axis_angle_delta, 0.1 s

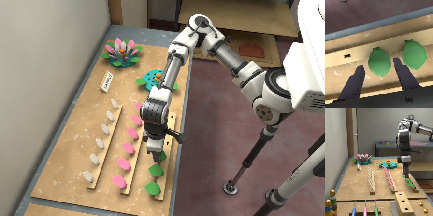R 590 130 864, -7 -1 -100, 1 100 -1, 54. Base. Camera 534 580 1652, 7 -63 -77, -99 -16 4

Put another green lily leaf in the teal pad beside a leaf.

position: -0.1 0.1 -1.0; rotation: 0.46 -0.55 0.70 0.1
